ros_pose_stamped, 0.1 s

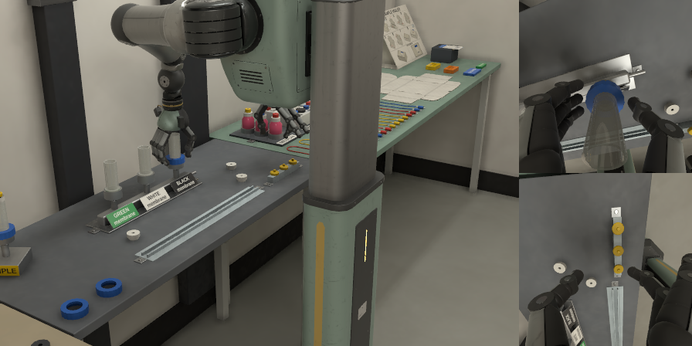R 314 -384 139, -2 0 -100, -100 0 2, 66, tips 0 -43 145, 23 103 129, 0 41 146, -23 102 129. L 499 -123 106, 1 0 -100, -37 -93 0, 67, tips 0 43 145, 23 -40 146, 0 -42 146, -23 -40 146. Base. Camera -738 1305 806, 51 -77 -38, -84 -55 -1
right_pose: {position: {x: 0.3139, y: -0.3836, z: 0.1390}, orientation: {x: 0.707, y: -0.707, z: -0.009, w: 0.006}}
right_gripper: {position: 0.0659}
right_thumb: {thumb_x: 0.0000, thumb_y: -0.0428, thumb_z: 0.1450}
right_index: {index_x: 0.0230, index_y: 0.1030, index_z: 0.1287}
right_middle: {middle_x: 0.0000, middle_y: 0.0408, middle_z: 0.1461}
right_ring: {ring_x: -0.0230, ring_y: 0.1023, ring_z: 0.1291}
left_pose: {position: {x: 0.4987, y: -0.1231, z: 0.1061}, orientation: {x: -0.982, y: 0.187, z: -0.004, w: 0.001}}
left_gripper: {position: 0.0674}
left_thumb: {thumb_x: 0.0000, thumb_y: 0.0433, thumb_z: 0.1446}
left_index: {index_x: 0.0230, index_y: -0.0402, index_z: 0.1462}
left_middle: {middle_x: 0.0000, middle_y: -0.0419, middle_z: 0.1462}
left_ring: {ring_x: -0.0230, ring_y: -0.0404, ring_z: 0.1460}
base: {forward: 0.0000, left: 0.0000, turn_left: 0.000}

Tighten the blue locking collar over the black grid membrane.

right_pose: {position: {x: 0.3139, y: -0.3838, z: 0.1390}, orientation: {x: 0.707, y: -0.707, z: -0.008, w: 0.006}}
right_gripper: {position: 0.0657}
right_thumb: {thumb_x: 0.0000, thumb_y: -0.0422, thumb_z: 0.1449}
right_index: {index_x: 0.0230, index_y: 0.1032, index_z: 0.1284}
right_middle: {middle_x: 0.0000, middle_y: 0.0411, middle_z: 0.1461}
right_ring: {ring_x: -0.0230, ring_y: 0.1023, ring_z: 0.1290}
left_pose: {position: {x: 0.4981, y: -0.1228, z: 0.1061}, orientation: {x: -0.999, y: -0.039, z: -0.003, w: 0.003}}
left_gripper: {position: 0.0663}
left_thumb: {thumb_x: 0.0000, thumb_y: 0.0428, thumb_z: 0.1447}
left_index: {index_x: 0.0230, index_y: -0.0406, index_z: 0.1462}
left_middle: {middle_x: 0.0000, middle_y: -0.0416, middle_z: 0.1460}
left_ring: {ring_x: -0.0230, ring_y: -0.0401, ring_z: 0.1459}
base: {forward: 0.0000, left: -0.0001, turn_left: 0.000}
